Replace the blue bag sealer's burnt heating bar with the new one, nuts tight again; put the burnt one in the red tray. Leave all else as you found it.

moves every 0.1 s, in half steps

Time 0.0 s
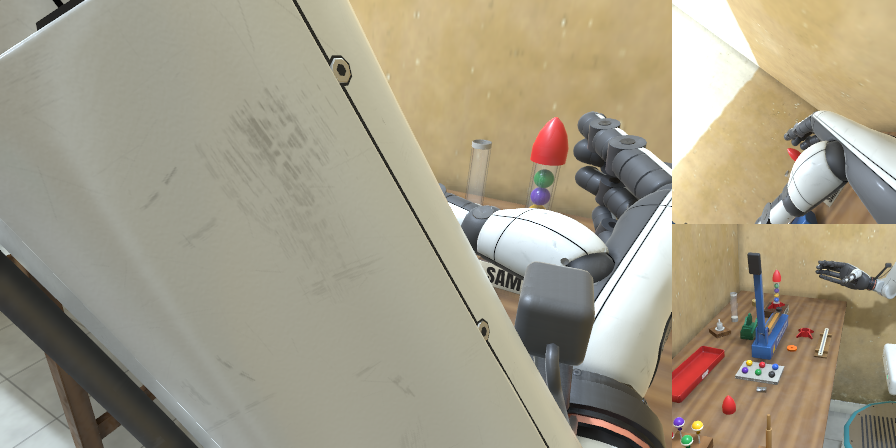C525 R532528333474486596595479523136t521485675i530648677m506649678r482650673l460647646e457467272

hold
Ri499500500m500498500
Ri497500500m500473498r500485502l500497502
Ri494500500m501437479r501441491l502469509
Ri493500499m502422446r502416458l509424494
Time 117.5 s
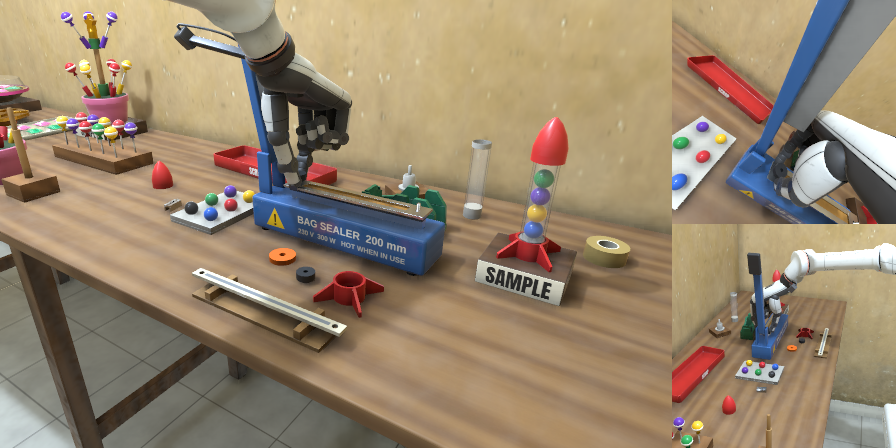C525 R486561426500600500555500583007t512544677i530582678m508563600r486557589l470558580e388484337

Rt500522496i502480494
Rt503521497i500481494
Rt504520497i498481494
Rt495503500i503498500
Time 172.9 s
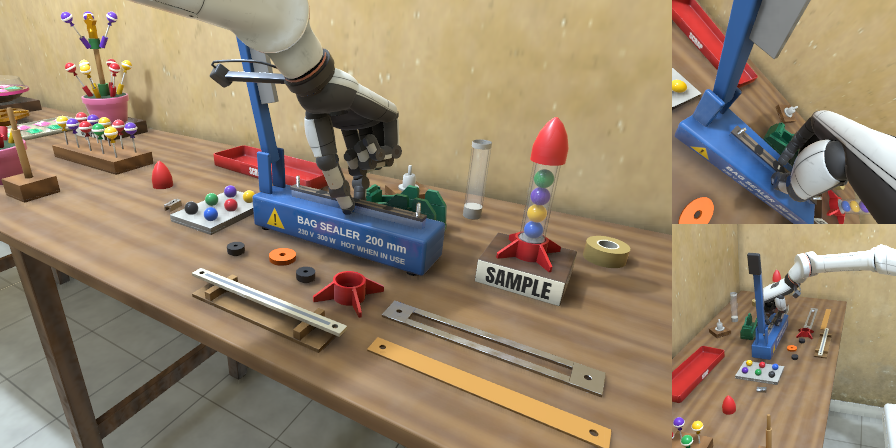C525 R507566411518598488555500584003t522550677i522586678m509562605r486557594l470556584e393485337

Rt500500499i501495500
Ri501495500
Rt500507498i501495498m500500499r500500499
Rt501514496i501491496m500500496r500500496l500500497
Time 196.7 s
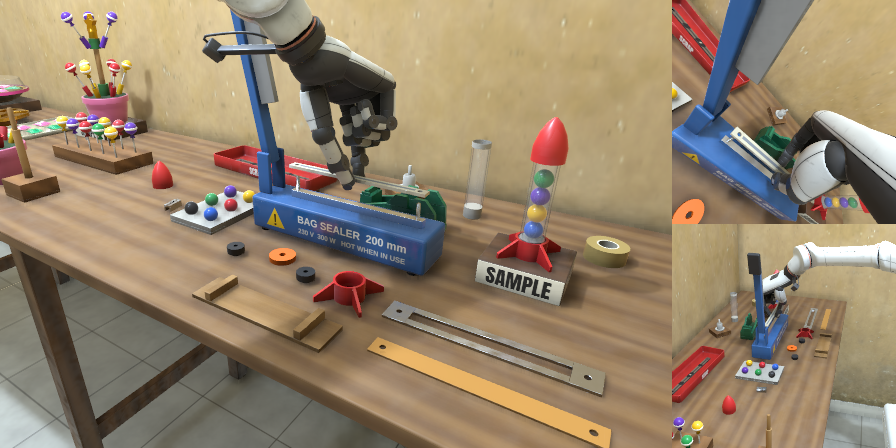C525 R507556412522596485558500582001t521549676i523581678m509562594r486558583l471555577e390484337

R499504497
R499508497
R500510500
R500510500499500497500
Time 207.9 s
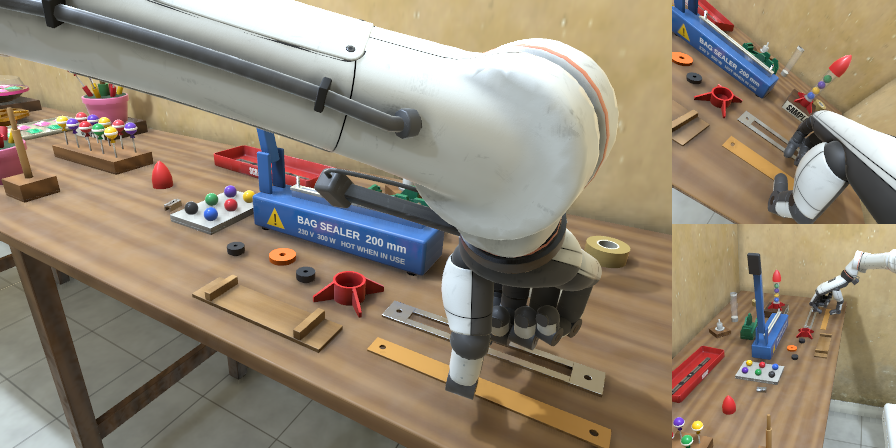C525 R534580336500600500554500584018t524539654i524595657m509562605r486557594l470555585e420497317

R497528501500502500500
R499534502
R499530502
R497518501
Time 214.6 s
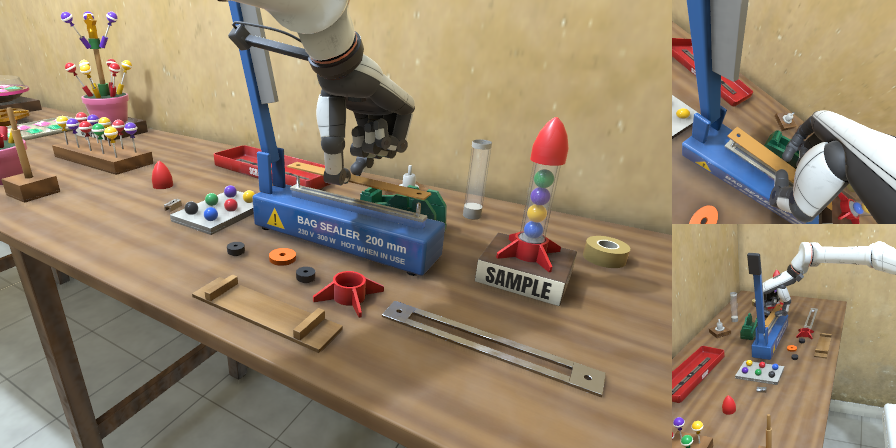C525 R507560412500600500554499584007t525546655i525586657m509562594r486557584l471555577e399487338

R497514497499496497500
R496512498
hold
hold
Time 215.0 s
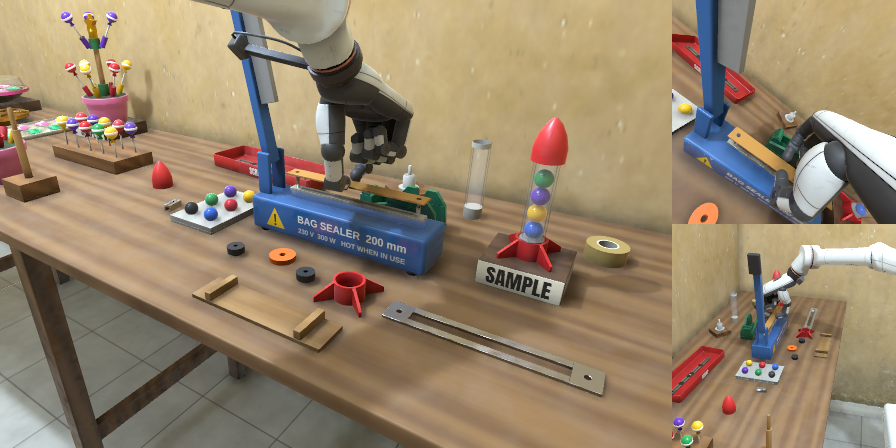C525 R506562412501600500553499585007t525546655i525586657m509562594r486557584l471555577e399487337

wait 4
R498500499
R498504499
R498508499
R499510497
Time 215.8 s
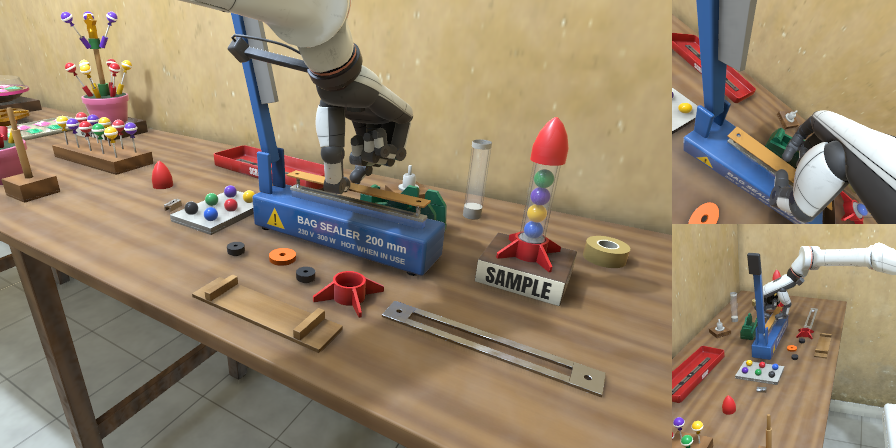C525 R506563412501600500553499585007t525546655i525586657m509562594r486557584l471555577e399487338

R499510497501500498500
R498508499
R498508499
R500508500
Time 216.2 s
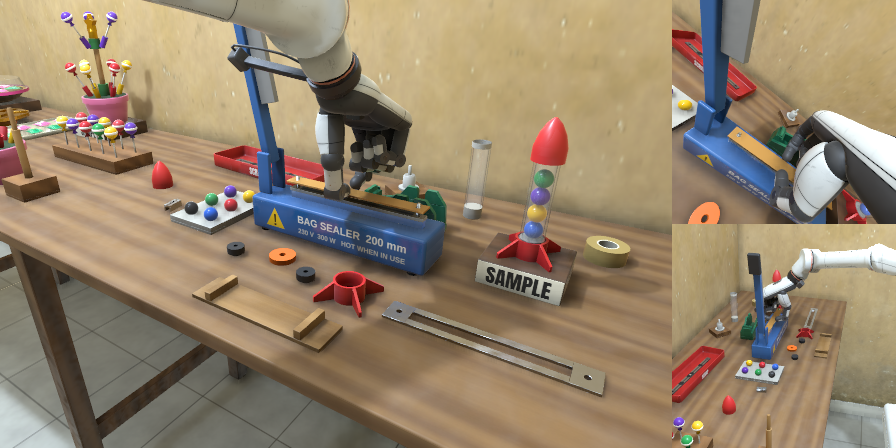C525 R507566412502600500553499585007t525546655i525586657m509562594r486557584l471555577e399487338

R498508499
R498508499
R498506499
hold
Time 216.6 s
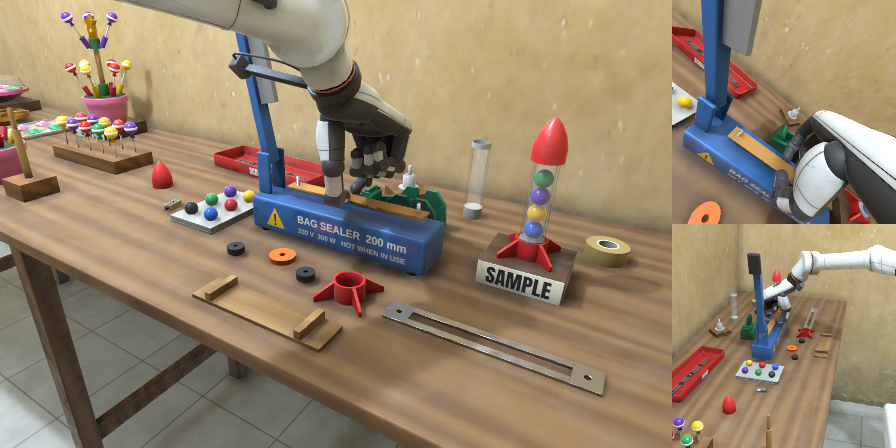C525 R507568412502600500553499585007t525546655i525586657m509562594r486557584l471555577e400487338

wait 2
Rt501504499i501496499l500499500
Rt500499500i500499500l500500501
Ri500501500l501500500
Rt500498500i500502500l501501500
Rt500497500i500503500
Rt500493500i499508500m500500505r500499503l500500502
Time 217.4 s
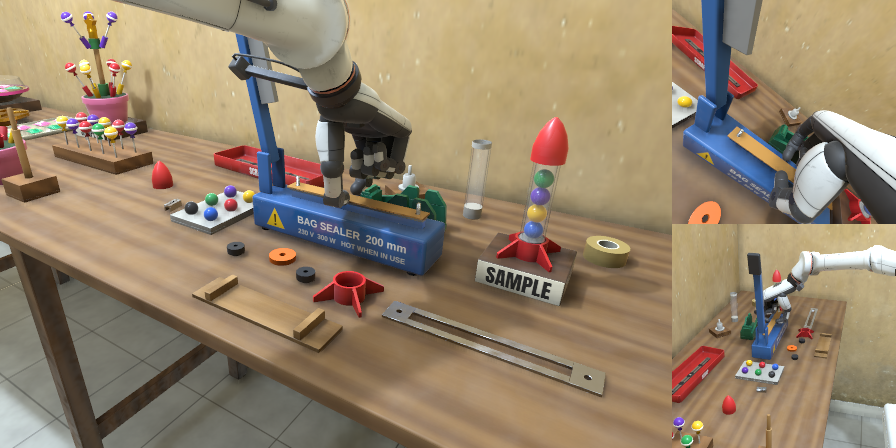C525 R507568412502600500553499585010t525543655i525588657m509562594r486557584l471555576e400487338

Rt499488502i498512500m500500508r500500505l500500504
Rt499491501m500500509r500500505
Rt499495500m500500506r500500503l500500503
Rm499500504r500500503l500500503
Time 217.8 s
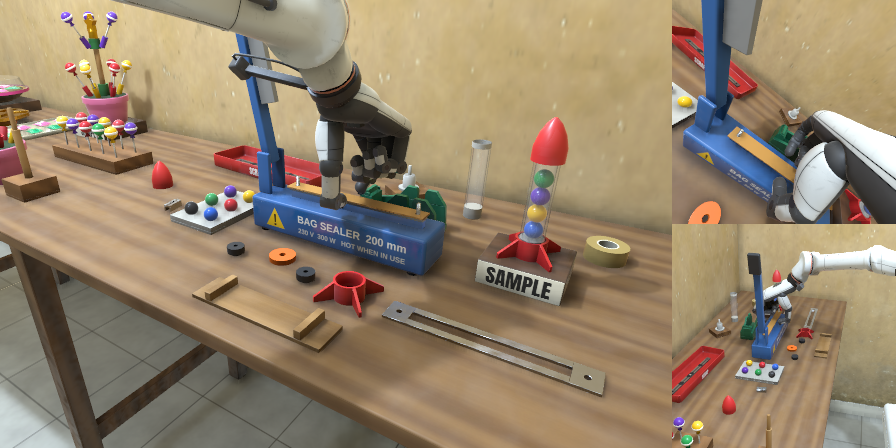C525 R507568412502600500553499585026t524534656i523600657m509562603r486557589l470555581e400487338

Rt500500499r500500503
Rr500500503l500500502
Rm500500501r499500503l500501502
hold
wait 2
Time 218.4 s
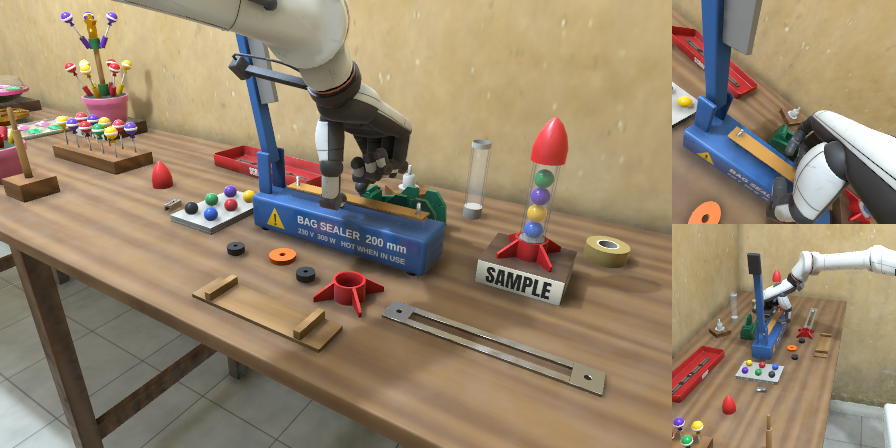C525 R507568412502600500553499585026t524533655i523600657m509562605r486557593l469556585e400487338

R498490499
R498474499
R506462487
R516456468
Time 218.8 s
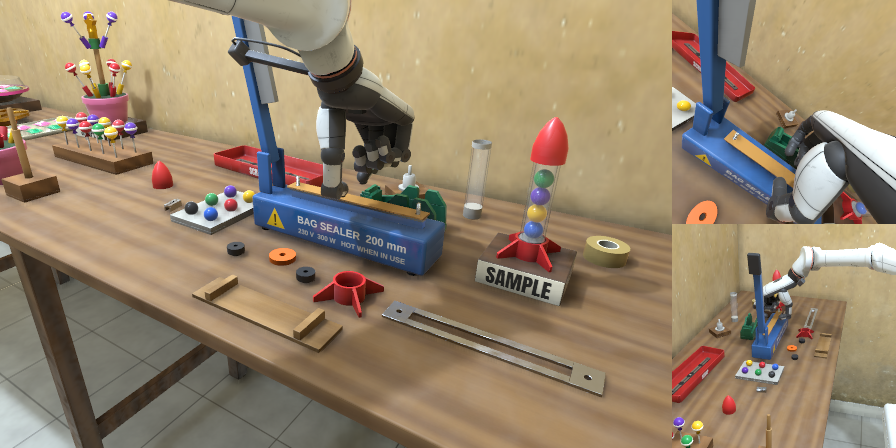C525 R508562410502600500553499585026t524533655i523600657m509562605r486557593l469556585e399487337

R529466443
R542482425
R549498413499502502500
R550500411
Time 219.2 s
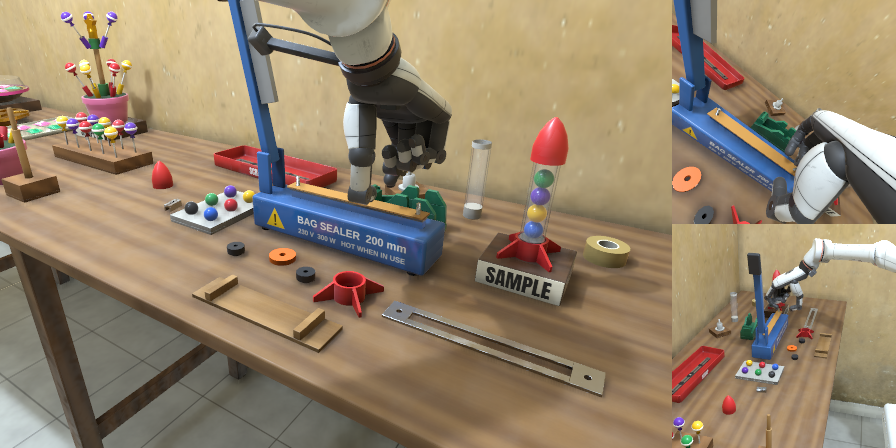C525 R517559393502600500554499584026t524533655i523600657m509562605r486557593l469556585e403488334

R550500411
R550498411
R551500409499500502500
R550500411
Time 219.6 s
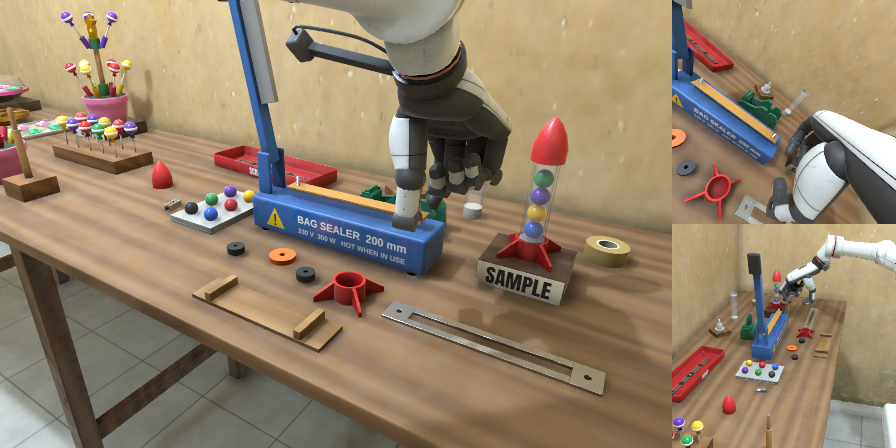C525 R528559374501600501553499585026t524533655i523600657m509562605r486557593l469556585e411491330

R547506414
R544516419500502500500
R538532429
R529548443
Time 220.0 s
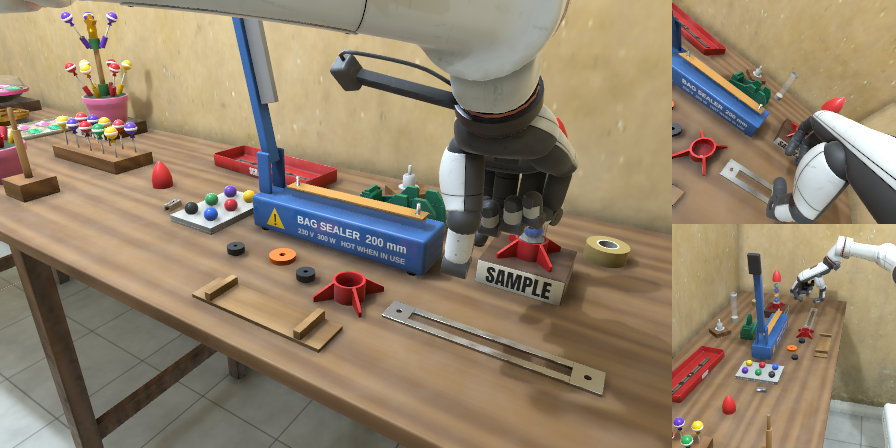C525 R538565357500600501554499584026t524533655i523600657m509562605r486557593l469556585e420497325

R522556460
R513560475
R505556489
R501544494
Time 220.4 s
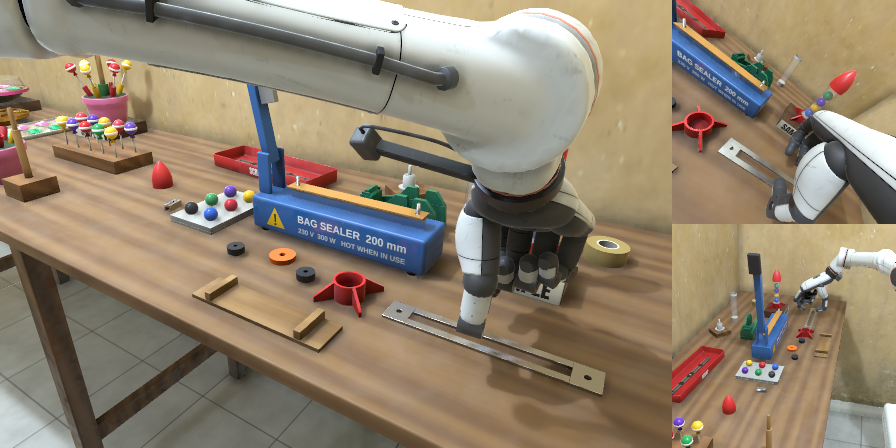C525 R541577352500600501554499584026t524533655i523600657m509562605r486557593l469556585e424500323

R499526497
hold
hold
hold
R498498499
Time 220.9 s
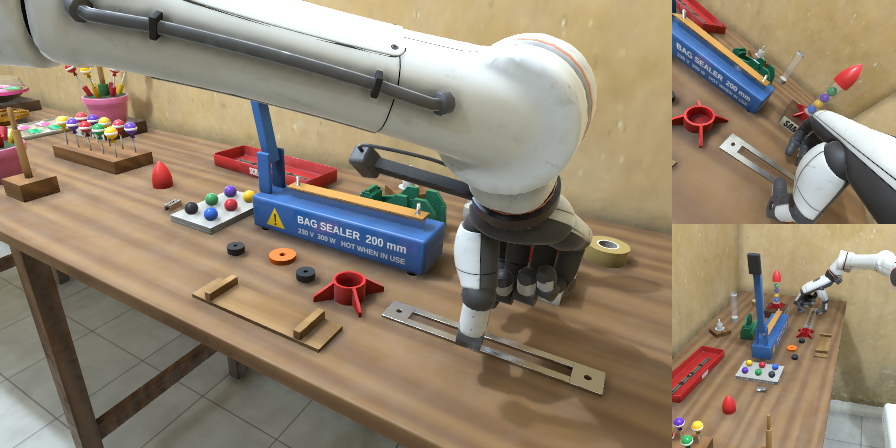C525 R541580352501600501554499584026t524533655i523600657m509562605r486557593l469556585e425500323

hold
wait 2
R498512499
R498528499
R498536499500502500500
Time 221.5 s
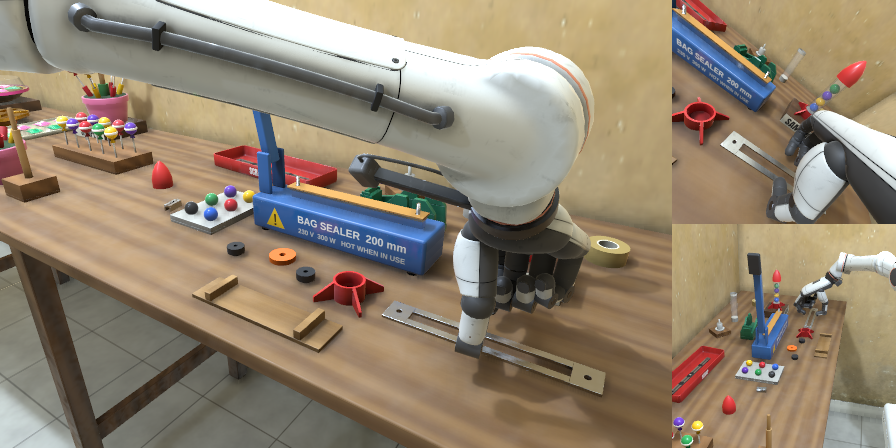C525 R541583352500600500554499584026t524533655i523600657m509562605r486557593l469556585e425501323

R498530499
R498516499
hold
hold
Rt500506500i500495500
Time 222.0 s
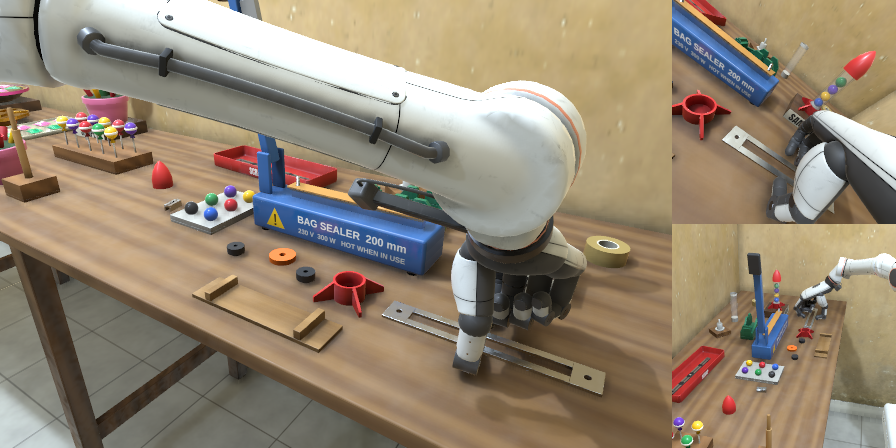C525 R541587352501600501555499584026t524533655i523599656m509562605r486557593l469556585e426501323

hold
hold
Rt500503500i500496501
Rt500497500i501496501
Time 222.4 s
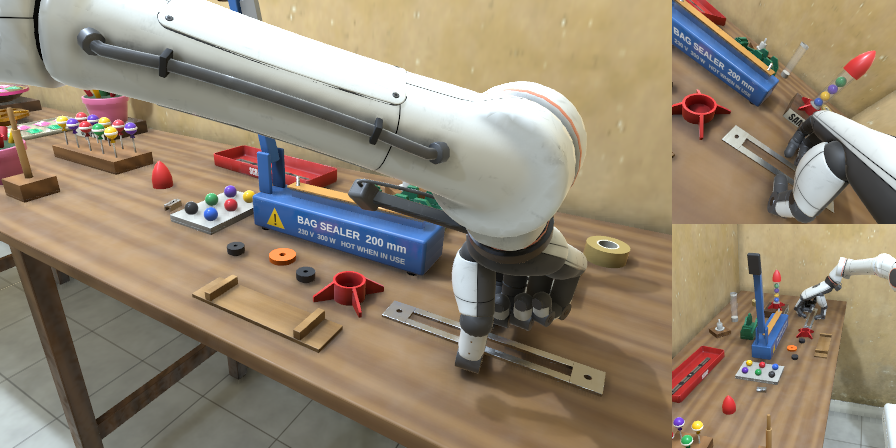C525 R541587352501600501555499584018t524539655i524595656m509562605r486557593l469556585e426501323

Ri501495501
Ri501495500
Ri500495500
Ri500499500
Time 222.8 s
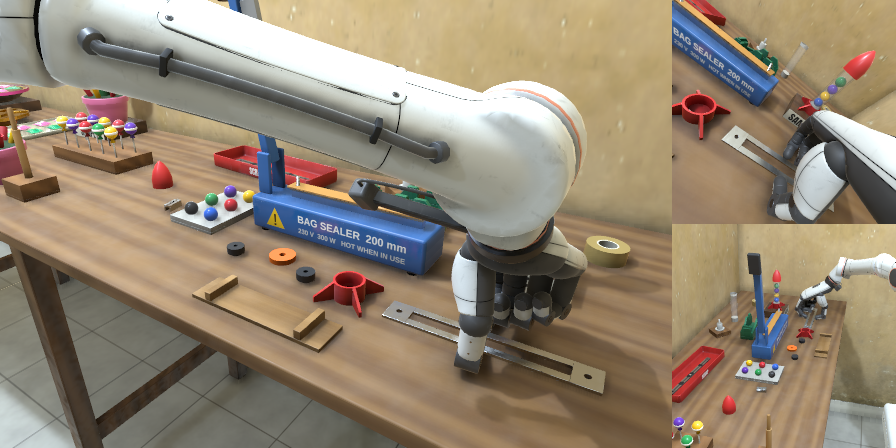C525 R541587352501600501555499584019t524536655i525590656m509562605r486557593l469556585e426501323

Rt500506499i500497499m500500499r500500499l501500499
Rm500500497r500500497l501500497
Rt500507499i500497499m500500496r500500496l501501496
Rt501505499m500500496r500501496
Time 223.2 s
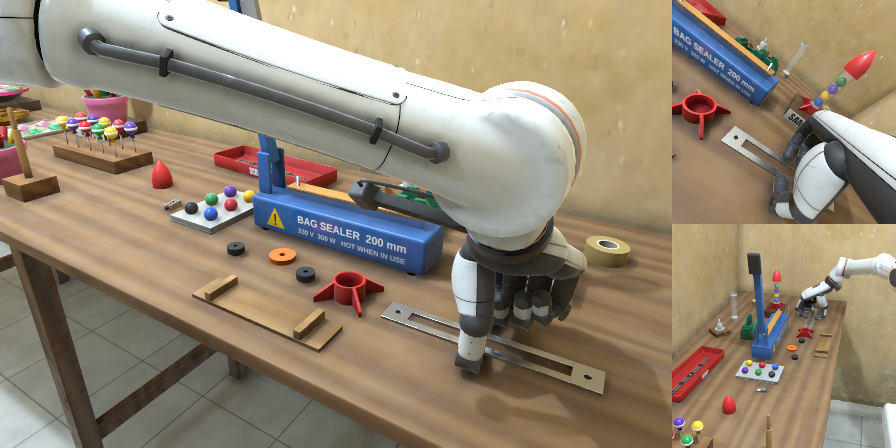C525 R541587352501600501555499584016t524538655i525589656m509562603r486557591l470556582e426501323

Rt501506498i501495498m500500496r500501497l500501498
Rt501506498m500500497r500501497l500500498
Rt501507498i501494498m500501497l500500498
hold
Rt501508497i501493497m500500497r500501498l501501498
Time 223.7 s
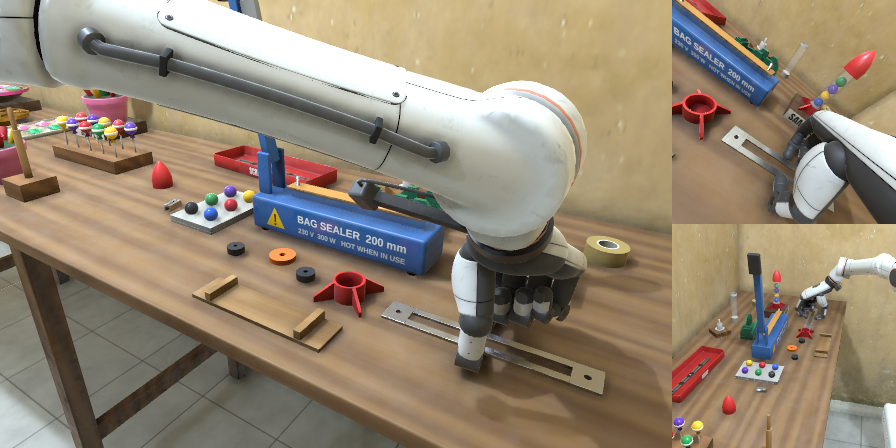C525 R541587352501600501555499584016t524539655i525589656m509563598r486558587l469557579e426501323

hold
Rt501510497i501491497m500500498r500501498l501501498
hold
Rt501511496i502490496m500501498r500501498l500500498
hold
Rt501512496i502489496m500500498r499501498l500500498
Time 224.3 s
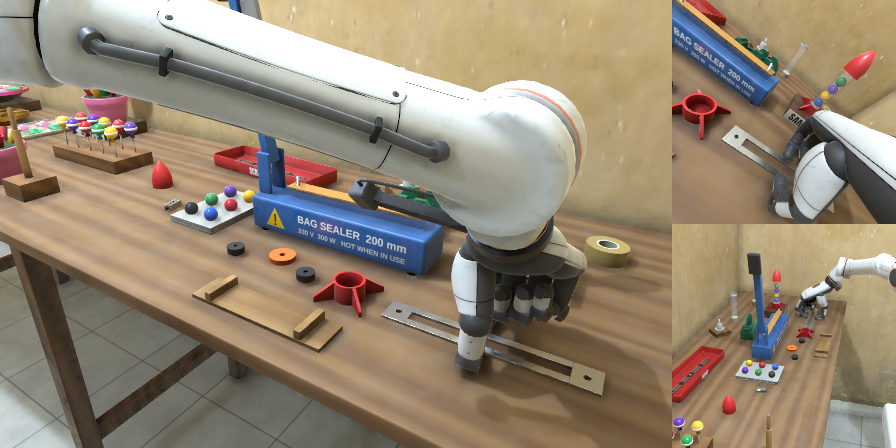C525 R541587352501600501555499584016t524539655i525589656m509563594r486559584l469558576e426501323

hold
Rt501514495i502488495m500500498r500501498l500501499
Rl502498501
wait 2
Rl501498501
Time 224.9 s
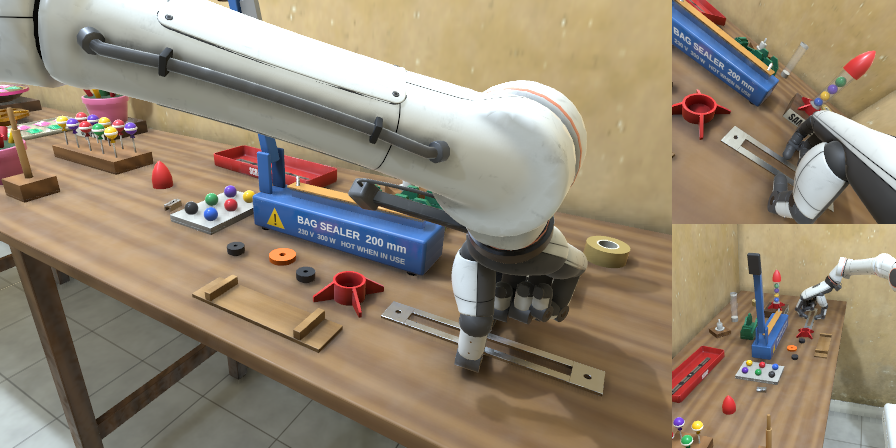C525 R541587352501600501555499584016t524539655i526589657m509563592r486560582l470555576e426501323

hold
Rl501498502
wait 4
R497484501
R497464501
R496436505
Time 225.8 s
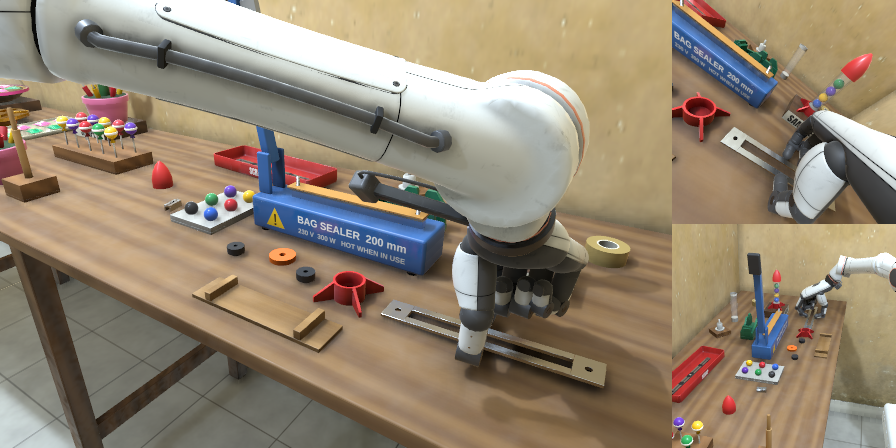C525 R541584352500600501555499584016t524539655i526589657m509563592r486560582l471554577e425501323

R492418508
R487404520
R481402533
R470414552
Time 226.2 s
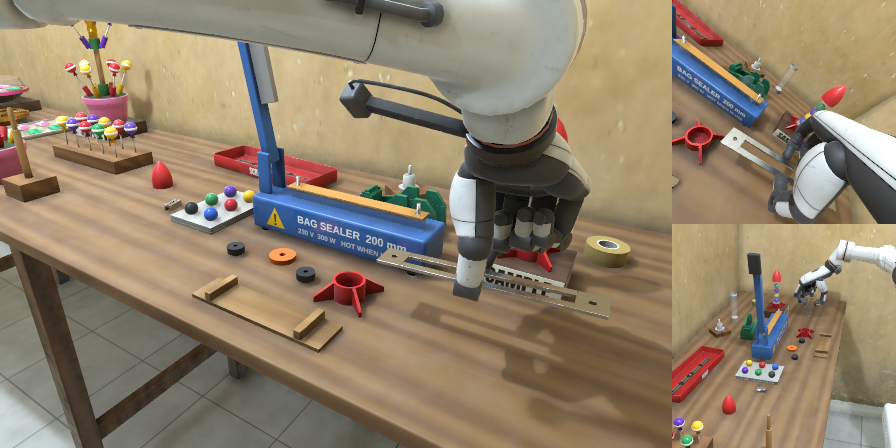C525 R539565356501600501555499584016t524539655i526589657m509563592r486560582l471554577e421497324

R460430566
R452450579
R450468585500502500500
R447484590
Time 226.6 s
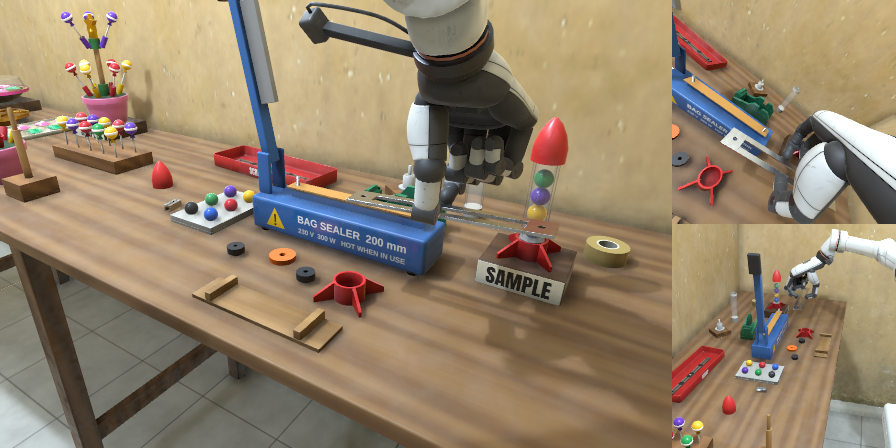C525 R529554372501600500556499583016t524539655i526589657m509563592r486560582l471554577e412492329

R446492592
R444496591
R445496590
R447496590
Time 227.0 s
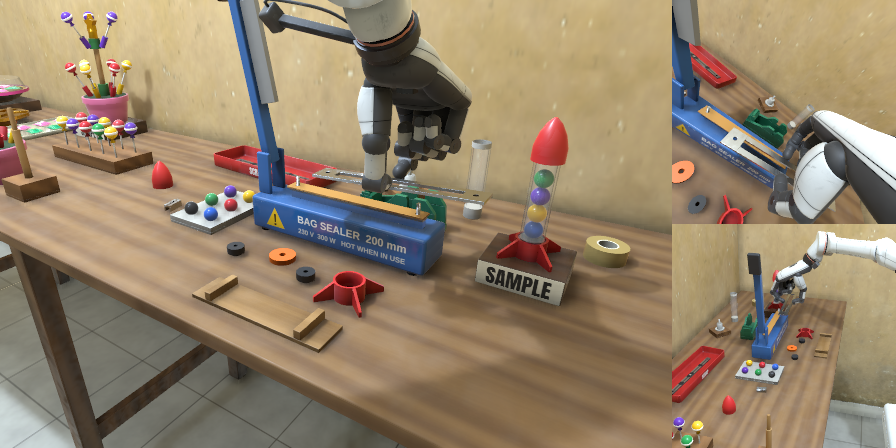C525 R518554393501600500556500583016t524539655i526589657m509563592r486560582l471554577e404488334

R448498589
R453504578503502499500
R461514564
R477524538
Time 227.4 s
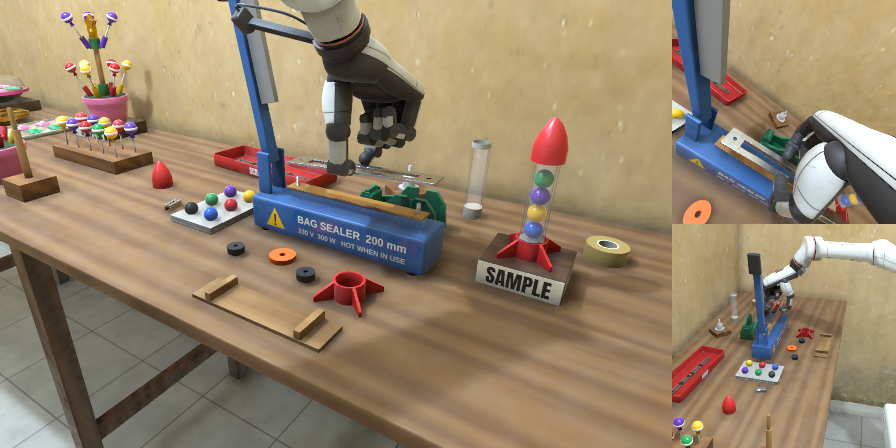C525 R508555410501600500557499582016t524539655i526589657m509563592r486560582l471554577e399487337

R490528513
R497516501
hold
R499496497
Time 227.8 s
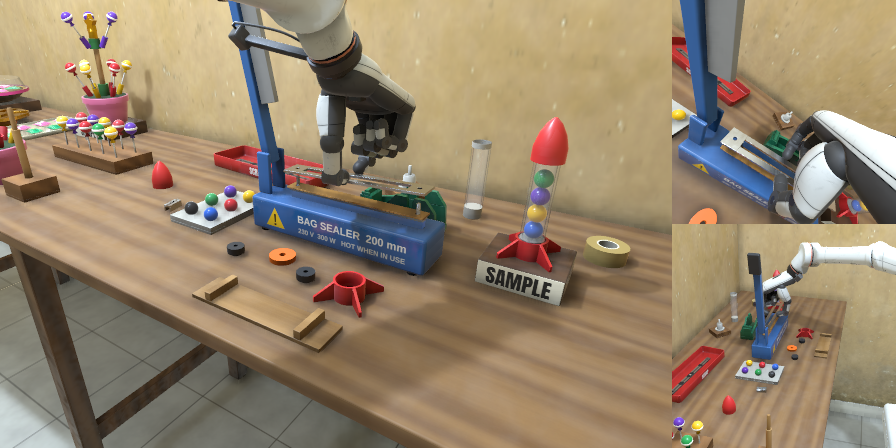C525 R507559412501600501557499582016t524539655i526589657m509563592r486560582l471554577e399487337

hold
hold
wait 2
R498502499502500501500
R499506497503500503500
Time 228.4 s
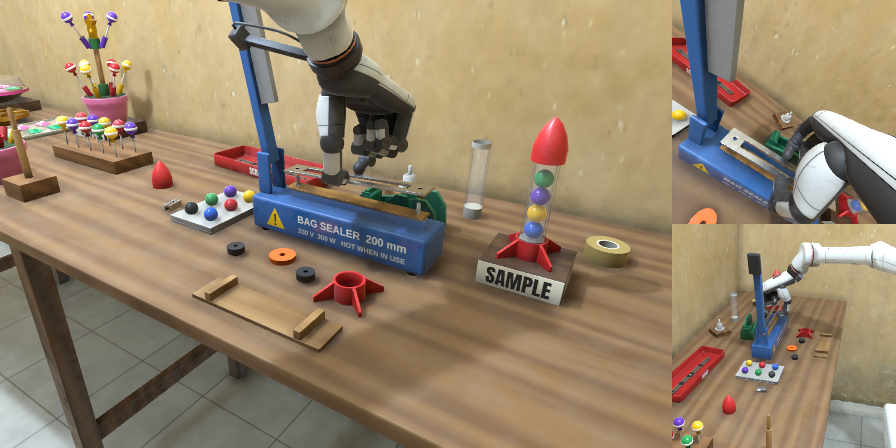C525 R507560412501600502557498582016t524539655i526589657m509563592r486560582l471554577e399487337

R499508497503500503500
R501506498503500503500
hold
R499500497
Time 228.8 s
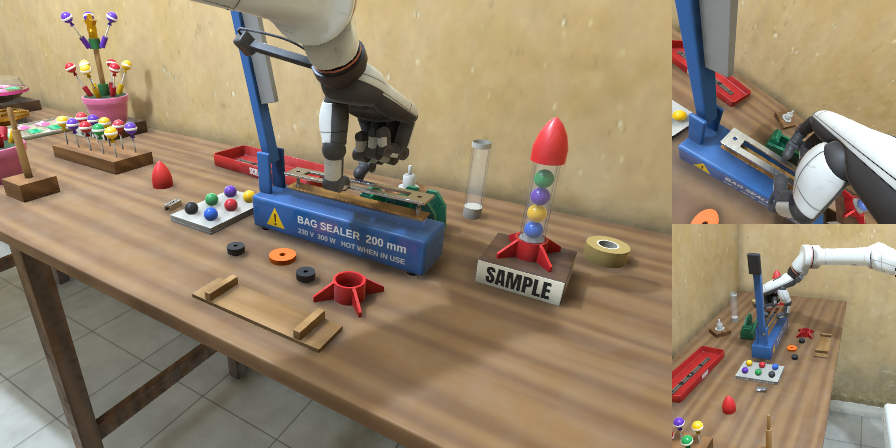C525 R507562412498600503557498582016t524539655i526589657m509563592r486560582l471554577e400488337

hold
hold
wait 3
R498500499
R498504499
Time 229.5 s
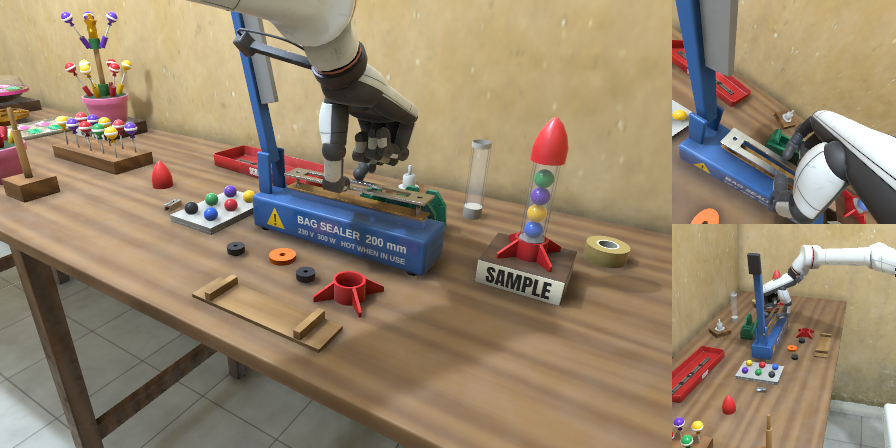C525 R507562412498600503557498582016t524539655i526589657m509563592r486560582l471554577e400487337

R498508499
R498508499
R498508499
R498508499
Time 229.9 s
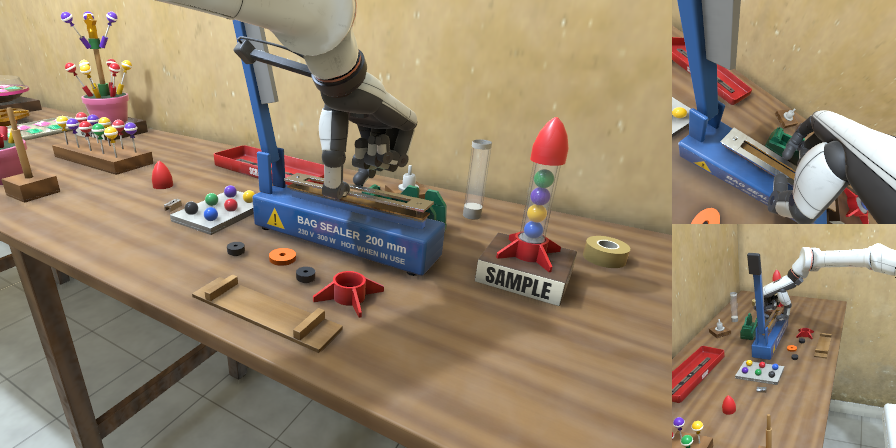C525 R507564412498600503557499582016t524539655i526589657m509563592r486560582l471554577e400488338

R498508499
R498508499
R498506499
hold
